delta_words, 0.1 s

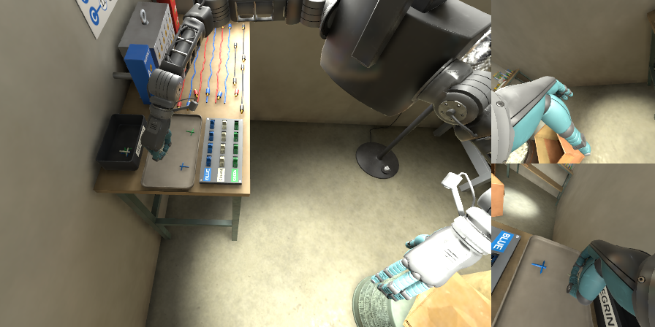R -228 661 406, -5 100 0, -39 -2 -92, 0, tips 18 38 105, 20 52 107, 6 44 63, -10 43 56. L 340 513 66, 0 100 0, 79 0 62, 96, tips 15 12 123, 21 -106 124, 4 -106 125, -13 -107 122. Camera 700, 5 87 50, 100 -5 0

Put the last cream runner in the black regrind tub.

R left 37 up 25 away 5 tipaway 1 ccw 7 tipleft 5t500503498i500497498m500500500r500500500
